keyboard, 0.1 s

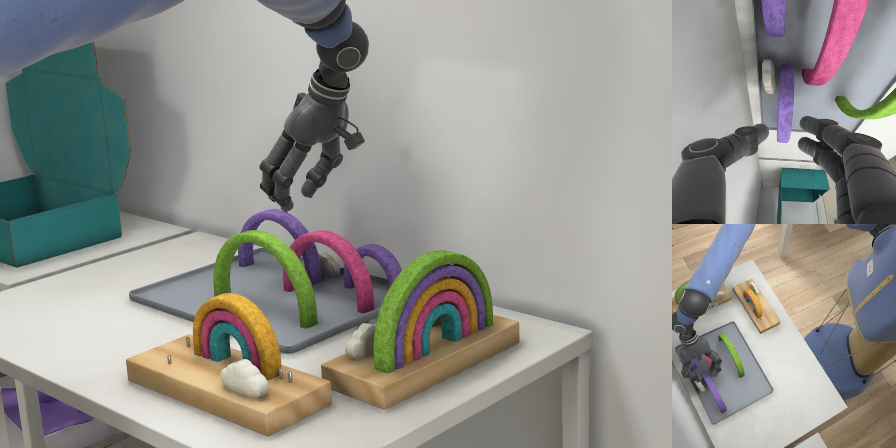R -89 436 1731, -33 89 31, -69 0 -73, 39, tips 0 -31 176, 15 30 178, -15 30 178. Camera 1389, -2 27 96, 100 6 0

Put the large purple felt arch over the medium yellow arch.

> f2
